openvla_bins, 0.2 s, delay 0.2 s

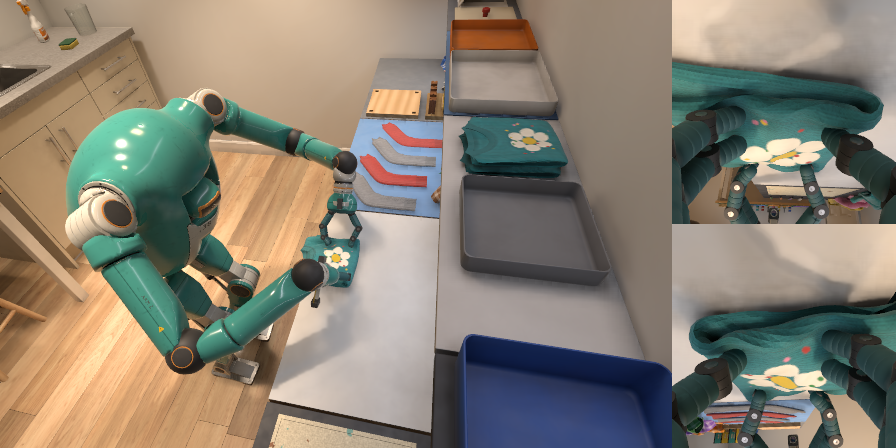R -16 140 1054, 19 12 97, -97 -10 21, 52, tips 0 -35 145, 12 34 146, -12 34 146. L 11 52 1136, -7 99 14, 98 10 -20, 52, tips 0 35 145, 12 -34 147, -12 -34 146. Base. Camera 877, -7 -70 -71

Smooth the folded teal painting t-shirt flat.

128 128 128 128 128 128 107 128 128 128 128 128 128 128 128 128 128 128 128 128 128 128 106 128 128 128 128 128 128 128 128 128 128 128 128
